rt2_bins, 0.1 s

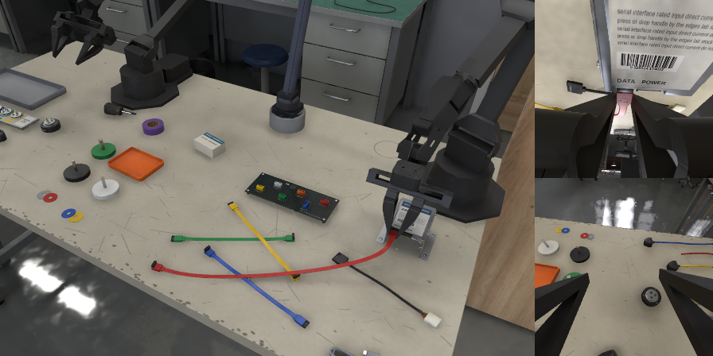R 287 -476 202, 79 4 -61, 14 -98 11, 66. L 332 396 68, 49 1 -87, 0 100 0, 13. Camera 948 469 659, -68 -38 -63, -49 87 1

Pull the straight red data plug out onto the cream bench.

0 128 128 128 128 128 128 0 129 128 128 128 128 128 244
